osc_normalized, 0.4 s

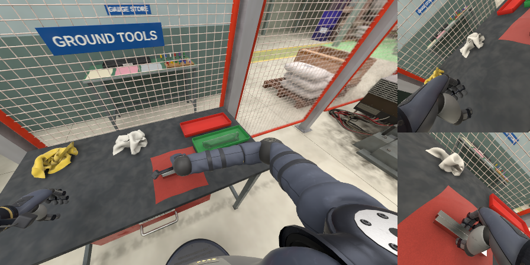R 486 -4 868, 0 0 -100, 99 14 0, 22, tips 16 28 124, 21 65 125, 4 65 125, -13 65 122, -27 63 109. L 392 417 958, 0 0 -100, -100 9 0, 30, tips 15 -24 124, 21 -69 125, 4 -70 126, -13 -70 122, -27 -72 109. Base. Head -15 45. Camera 129 -21 1478, 68 -18 -71, -26 -97 0

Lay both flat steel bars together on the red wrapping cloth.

[0.003, -0.005, -0.004, 0.000, 0.000, 0.000, 0.80, -0.001, -0.207, 0.081, 0.008, 0.111, 0.035, -0.004, 0.080, 0.031, -0.003, 0.040, 0.011, 0.003, 0.012, 0.001, 0.000, 0.000, 0.000, 0.000, 0.000, 0.000, 0.37, 0.000, 0.000, 0.000, 0.000, 0.000, 0.000, 0.000, 0.000, 0.000, 0.000, 0.000, 0.000, 0.000, 0.000, 0.000, 0.000, 0.000, 0.000, 0.000, 0.000]
